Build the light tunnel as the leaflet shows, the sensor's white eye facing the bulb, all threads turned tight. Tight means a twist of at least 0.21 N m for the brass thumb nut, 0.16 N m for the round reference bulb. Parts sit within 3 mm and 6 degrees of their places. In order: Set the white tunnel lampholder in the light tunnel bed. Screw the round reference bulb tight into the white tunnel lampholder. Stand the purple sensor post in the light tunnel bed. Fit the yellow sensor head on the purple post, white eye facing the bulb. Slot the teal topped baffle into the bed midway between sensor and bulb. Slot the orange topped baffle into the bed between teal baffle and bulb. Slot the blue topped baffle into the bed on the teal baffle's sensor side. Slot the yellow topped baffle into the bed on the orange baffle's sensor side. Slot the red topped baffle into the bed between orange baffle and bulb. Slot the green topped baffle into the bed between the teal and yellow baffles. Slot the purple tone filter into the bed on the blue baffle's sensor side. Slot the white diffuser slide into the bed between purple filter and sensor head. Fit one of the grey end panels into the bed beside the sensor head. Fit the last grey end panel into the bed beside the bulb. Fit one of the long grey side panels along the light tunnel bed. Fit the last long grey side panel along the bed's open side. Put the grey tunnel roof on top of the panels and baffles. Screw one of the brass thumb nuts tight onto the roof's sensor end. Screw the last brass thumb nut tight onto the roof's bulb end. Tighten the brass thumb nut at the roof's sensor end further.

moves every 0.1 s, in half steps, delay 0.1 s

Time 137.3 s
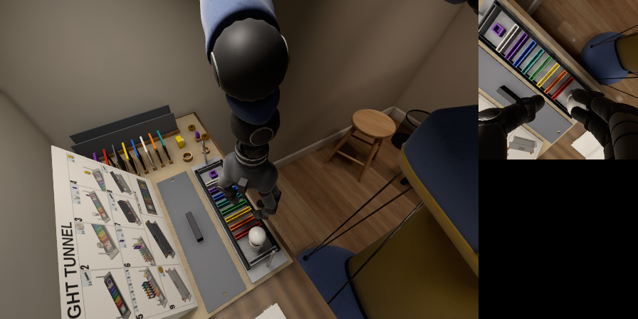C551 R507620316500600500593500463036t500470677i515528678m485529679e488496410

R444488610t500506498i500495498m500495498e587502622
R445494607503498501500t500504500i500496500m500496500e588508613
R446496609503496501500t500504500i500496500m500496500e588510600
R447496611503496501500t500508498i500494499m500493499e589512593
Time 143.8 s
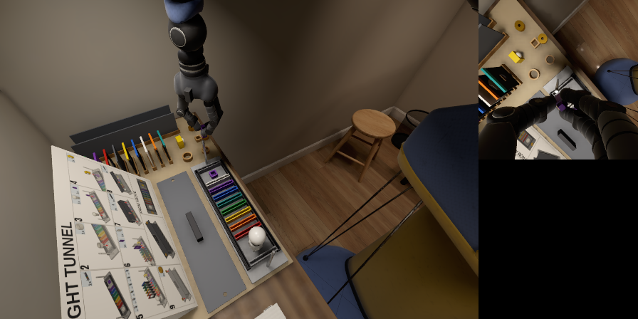C551 R478613369499600501596501471004t500486676i515512678m485512678e528496457

R517580464
R511582477e475540484
R508580486
R505568492498500501500
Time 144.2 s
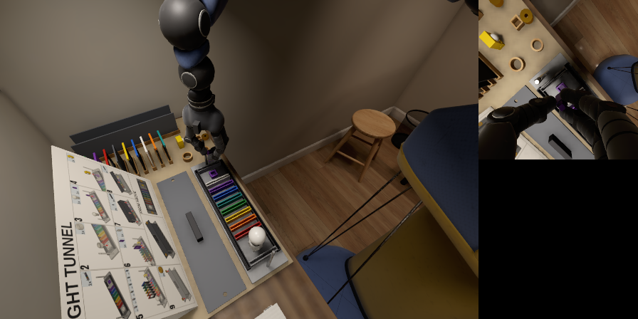C551 R481630361500600501596500471004t500486676i515512678m485512678e519503450

R504552494e502544506
R504526499e507528508
R504506499
hold
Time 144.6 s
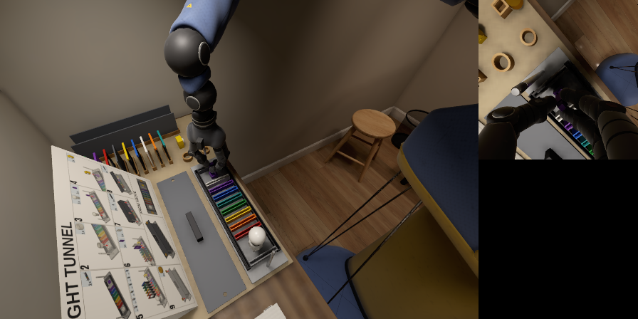C551 R481642360500600500596500471004t500486676i515512678m485512678e517510449

R501496497
hold
R501502497501500497500
R503504497503500497500
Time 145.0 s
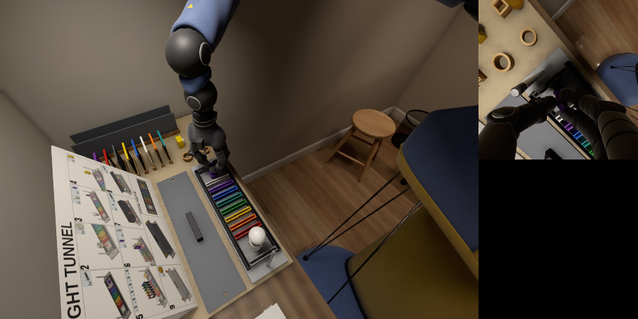C551 R481642360500600500596500471004t500486676i515512678m485512678e518510449

R503504497503500497500
R503504497503500497500
R501506497
R501508497
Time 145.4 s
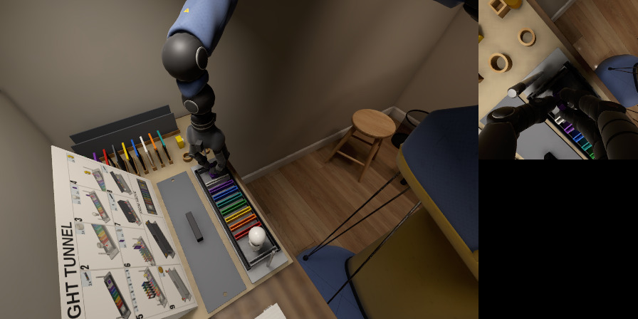C551 R481644360502600502596498471004t500486676i515512678m485512678e515511447

R501508497
R503506497
R504506499
R504506499
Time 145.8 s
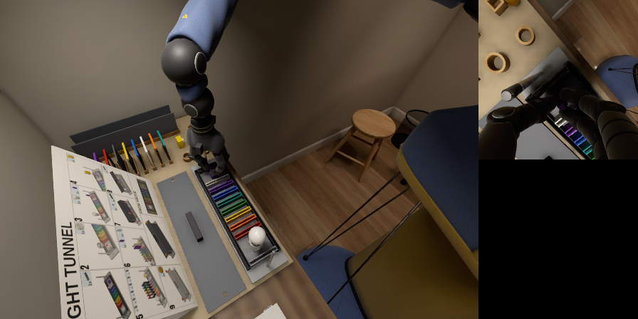C551 R481646360503600502596498471004t500486676i515512678m485512678e514512446

R501508497
R501506497
R502502499
hold
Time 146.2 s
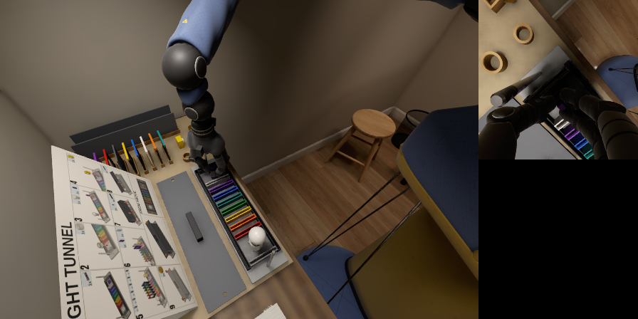C551 R481648360503600502596498471004t500486676i515512678m485512678e514513446

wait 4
R504500499
hold
R502496499
hold
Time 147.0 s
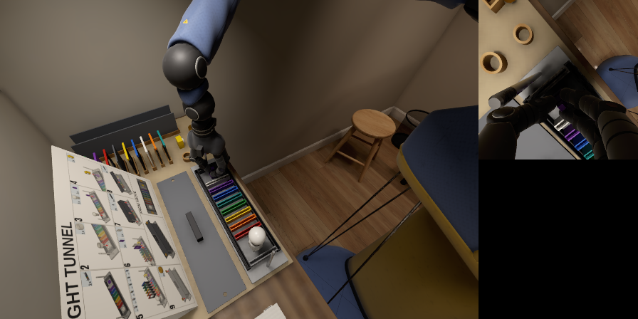C551 R481648360503600502596498471004t500486676i515512678m485512678e514513446

hold
R503498497
hold
hold
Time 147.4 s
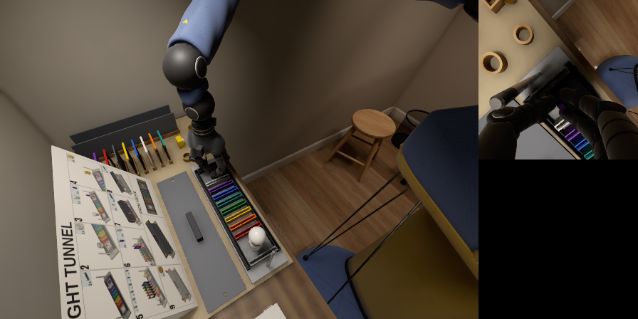C551 R481648360503600502596498471004t500486676i515512678m485512678e514513446

Rt500508497
Rt500504499i500497499m500497499
Rt500499500i500501500m500501500
Rt500498500i500502500m500502500
Rt500497500i500503500m500503500
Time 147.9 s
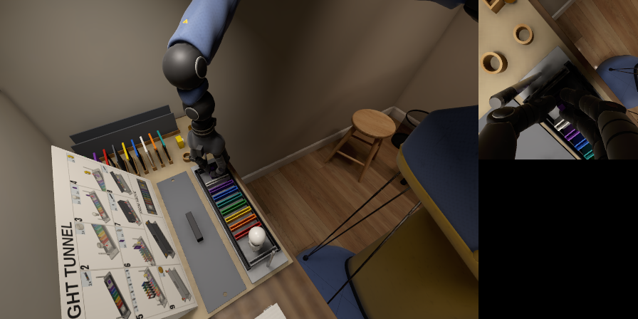C551 R481648360503600502596498471005t500485676i515512678m485513678e514513446

Rt500497500i500503500m500503500
hold
Rt500499500i500502500m500502500
Ri500502500
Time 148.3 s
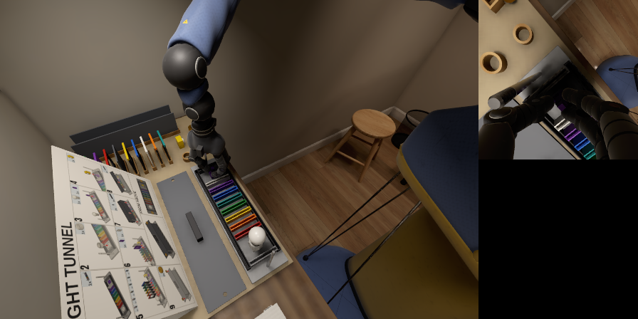C551 R481648360503600502596498471012t500482676i515516678m485517678e514513446

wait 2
R502490499t500499500
R502480499
R502460499
R499442498
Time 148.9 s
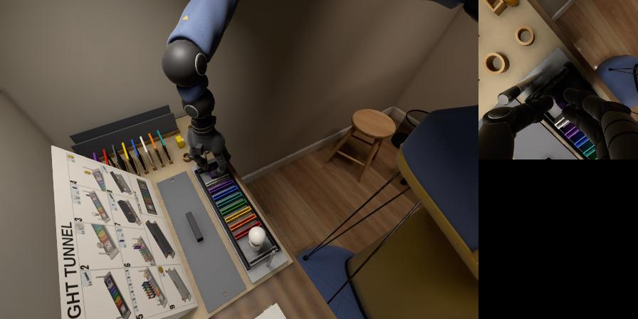C551 R481645360502600502596498471014t500481676i515517678m485517678e515512447

R479426506501508502500
R450418516501518504500t500496500i500505500m500505500e514462510
R422436526501528504500t500488500i500512500m500513500e504468501
R402464534501536504500m500512500e496486495
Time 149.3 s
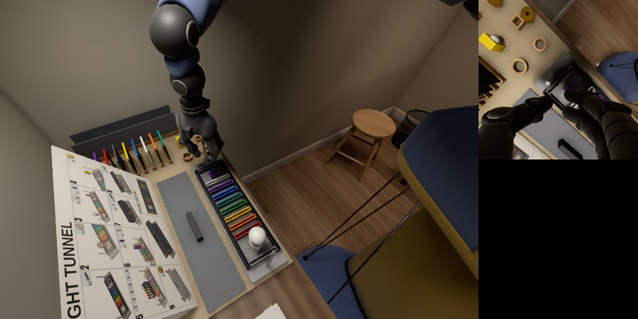C551 R474630363500600502593500463018t500479677i515519678m485519678e517506449

R391486540502540506500e486498486
R393494545505542507500e484500485
R407494561505548509500
R433496580505552509500
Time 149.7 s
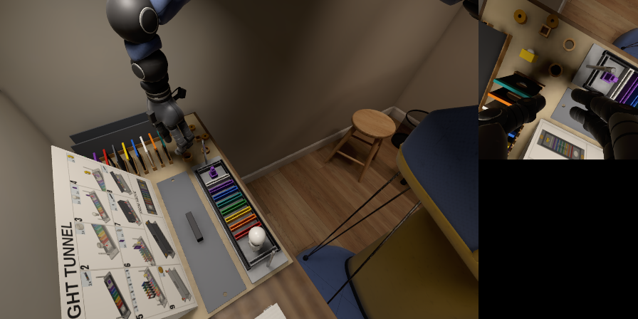C551 R451628372498600504578504437038t500469677i515529678m485529678e515503446

R477504596505548509500
R515518599505540509500e554518549
R526544578505528507500e541522536
R518562544503516503500
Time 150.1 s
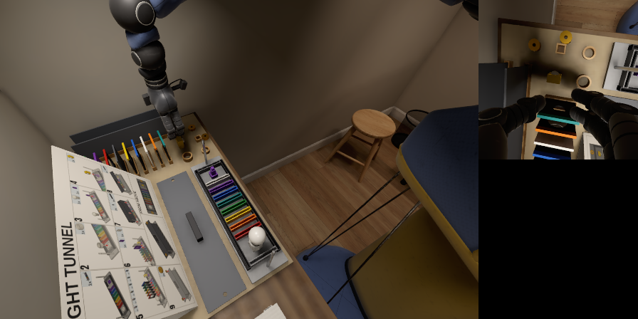C551 R447631393496600508553509415038t500469677i515529678m485530678e522506453

R508564516503508501500
R503550501
R503526497
hold
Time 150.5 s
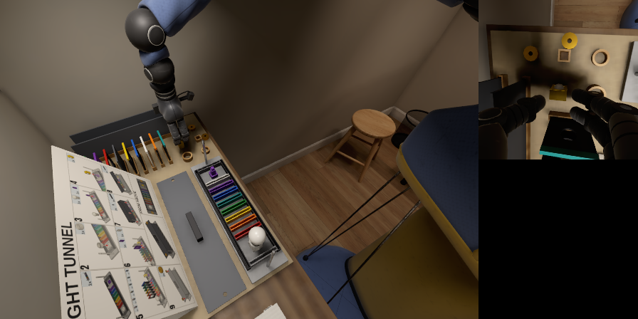C551 R448643396496599510548511413038t500469677i515529678m485530678e523511454

hold
hold
R502496499
hold
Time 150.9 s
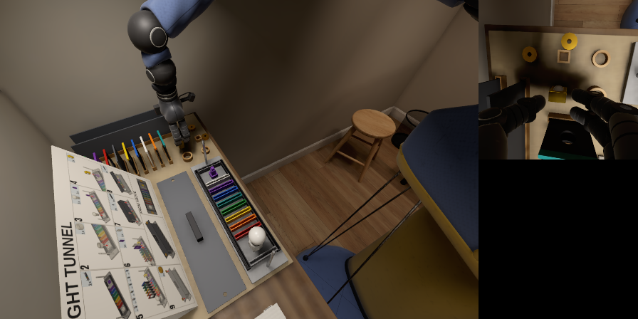C551 R449644397495599510548511413038t500469677i515529678m485530678e523511454

R500504500
R501518502
R501528504498502501500
R503532503
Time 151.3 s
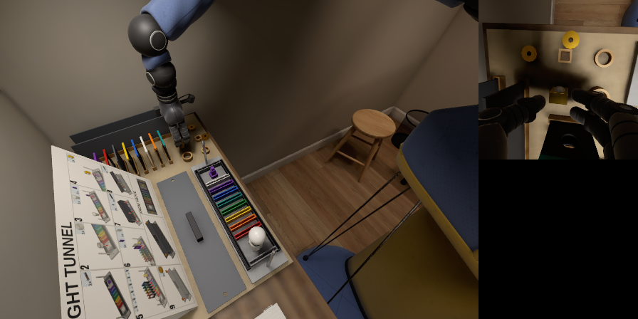C551 R448646397495599510548511413038t500469677i515529678m485530678e523512454

R503522501
R502508499
hold
hold
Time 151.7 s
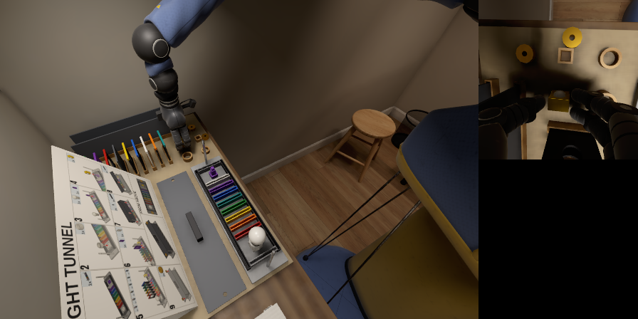C551 R448651398495599509547510412038t500469677i515529678m485530678e523515454

Rt500505500i500495500m500495500
hold
Rt500505500i500495500
Rt500505500i500495500m500495500
Rt500499500i500495500m500495500
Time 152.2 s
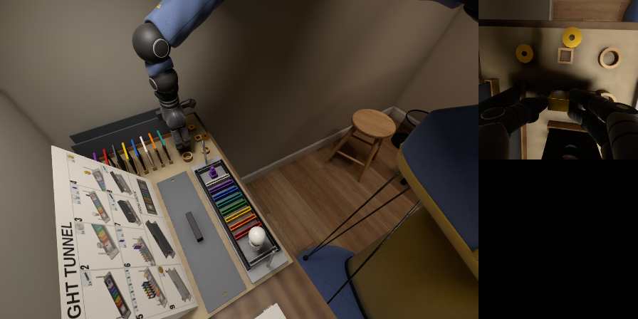C551 R448651398495599509547510412029t500473677i515525678m485525678e523515454

Rt500501500i500499500m500499500
Rt500505498i500497499m500498499
Rt500511497i500495498m500496498
Rt500513496i500492497m500493497
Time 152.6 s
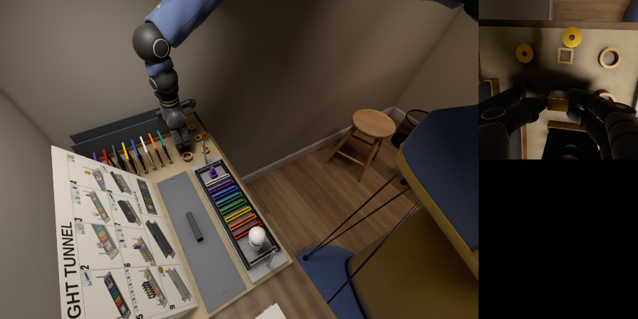C551 R448651398495599509547510412028t500474677i515524678m485524678e523515454

Rt500511496
Ri500491497m500492498
Rt500510497
hold
